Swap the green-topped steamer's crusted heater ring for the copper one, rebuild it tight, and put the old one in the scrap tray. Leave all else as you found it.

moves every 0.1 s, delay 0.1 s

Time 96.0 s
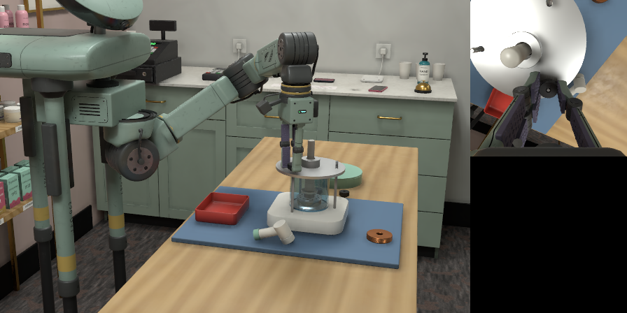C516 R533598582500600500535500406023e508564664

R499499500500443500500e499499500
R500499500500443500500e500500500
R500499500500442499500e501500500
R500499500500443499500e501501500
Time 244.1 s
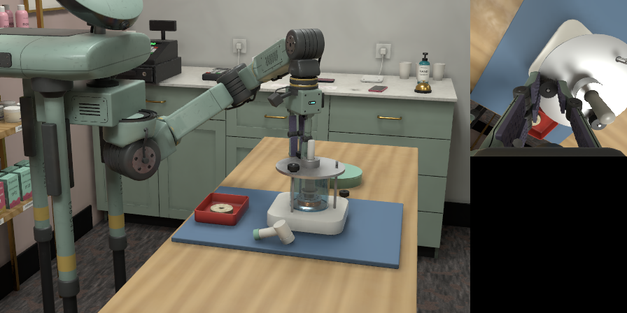C516 R540598607501600500527499404023e503573681

R500499500501554500510e502502499
R500499500501534500508
R500499500501513500500
hold
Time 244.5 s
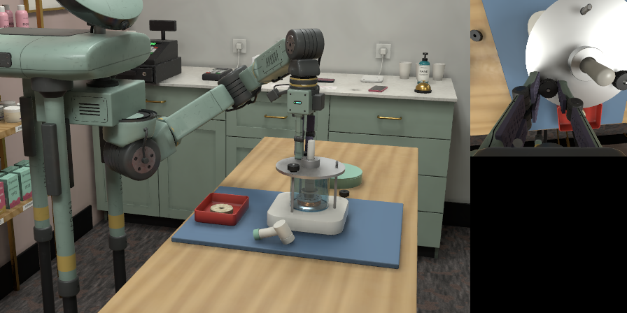C516 R540598607501600499459500409027e504574681

R500500500500496500500
R500500500500477500500
R500500500500456500500
R500500500500445500500e484476502
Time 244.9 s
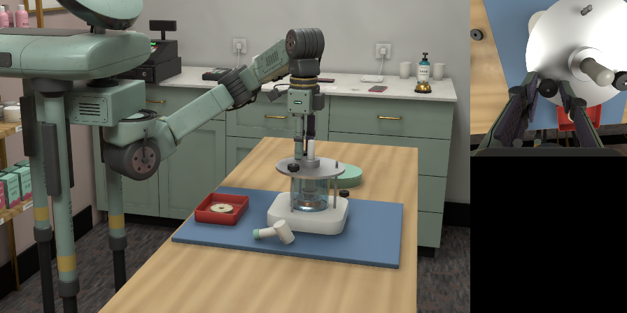C516 R540598607501600500470500405031e503573681

R500500500500443500500
R500499500500444500500e490486500
R500499500499443499500e495494501
R501500500499444499500e498498501
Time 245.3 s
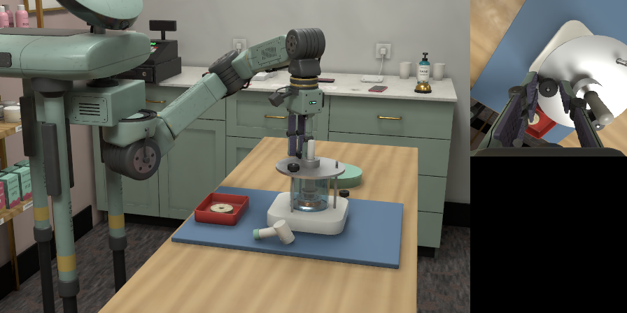C516 R540598607500600501550500413031e498564681

R500500501500443500500e501502500
R500500500500444500500e500500500
R500500500500444500500e499499500
R500500500500444500500e501501500
